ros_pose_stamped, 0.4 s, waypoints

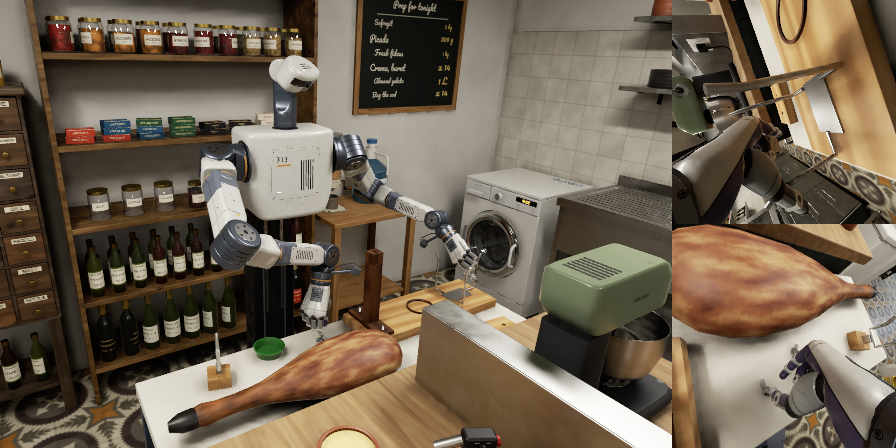R 338 -6 60, -20 21 -96, 67 -68 -29, 9, tips 15 30 124, 15 64 126, 6 43 75, -10 40 66, -22 39 60. L 339 597 126, 45 68 -58, -73 65 20, 71, tips 15 12 123, 15 -104 124, 6 -44 74, -10 -40 66, -21 -39 59. Base. Camera 1429 -593 841, -82 46 -34, 49 87 3
right_pose: {position: {x: 0.3380, y: -0.0062, z: 0.0595}, orientation: {x: -0.915, y: -0.374, z: 0.055, w: 0.138}}
right_gripper: {position: 0.0093}
right_thumb: {thumb_x: 0.0152, thumb_y: 0.0295, thumb_z: 0.1243}
right_index: {index_x: 0.0153, index_y: 0.0644, index_z: 0.1256}
right_middle: {middle_x: 0.0062, middle_y: 0.0432, middle_z: 0.0745}
right_ring: {ring_x: -0.0100, ring_y: 0.0403, ring_z: 0.0663}
right_little: {little_x: -0.0216, little_y: 0.0388, little_z: 0.0600}
left_pose: {position: {x: 0.3389, y: 0.5970, z: 0.1261}, orientation: {x: -0.322, y: 0.827, z: 0.265, w: 0.377}}
left_gripper: {position: 0.0709}
left_thumb: {thumb_x: 0.0153, thumb_y: 0.0121, thumb_z: 0.1230}
left_index: {index_x: 0.0154, index_y: -0.1039, index_z: 0.1243}
left_middle: {middle_x: 0.0063, middle_y: -0.0437, middle_z: 0.0741}
left_ring: {ring_x: -0.0096, ring_y: -0.0400, ring_z: 0.0662}
left_little: {little_x: -0.0210, little_y: -0.0386, little_z: 0.0593}
base: {forward: 0.0000, left: 0.0000, turn_left: 0.000}

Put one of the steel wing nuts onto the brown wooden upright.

right_pose: {position: {x: 0.3264, y: 0.0018, z: 0.0176}, orientation: {x: -0.917, y: -0.370, z: 0.055, w: 0.138}}
right_gripper: {position: 0.0090}
right_thumb: {thumb_x: 0.0152, thumb_y: 0.0293, thumb_z: 0.1243}
right_index: {index_x: 0.0155, index_y: 0.0640, index_z: 0.1251}
right_middle: {middle_x: 0.0061, middle_y: 0.0432, middle_z: 0.0745}
right_ring: {ring_x: -0.0101, ring_y: 0.0401, ring_z: 0.0667}
right_little: {little_x: -0.0213, little_y: 0.0388, little_z: 0.0601}
left_pose: {position: {x: 0.3389, y: 0.5971, z: 0.1260}, orientation: {x: -0.322, y: 0.827, z: 0.265, w: 0.377}}
left_gripper: {position: 0.0708}
left_thumb: {thumb_x: 0.0153, thumb_y: 0.0123, thumb_z: 0.1232}
left_index: {index_x: 0.0153, index_y: -0.1059, index_z: 0.1241}
left_middle: {middle_x: 0.0064, middle_y: -0.0440, middle_z: 0.0741}
left_ring: {ring_x: -0.0097, ring_y: -0.0400, ring_z: 0.0663}
left_little: {little_x: -0.0208, little_y: -0.0386, little_z: 0.0593}
base: {forward: 0.0000, left: 0.0001, turn_left: 0.000}
